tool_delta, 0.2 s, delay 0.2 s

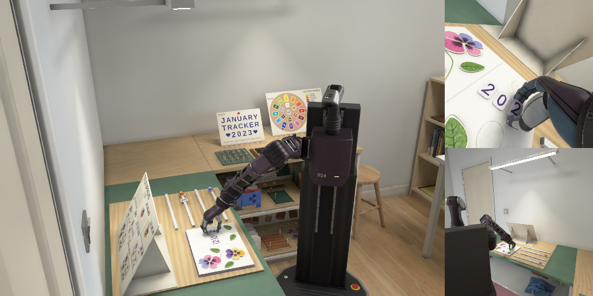R -70 986 1448, 0 100 -6, -96 -2 -27, 31, tips 13 17 104, 20 60 105, 5 61 105, -8 34 53, -18 33 48. Base. Camera 1819, -1 39 92, 100 3 0

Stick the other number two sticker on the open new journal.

R498500501500500500485t500504499i500499500m500498499r500500501l500500500 B500500500
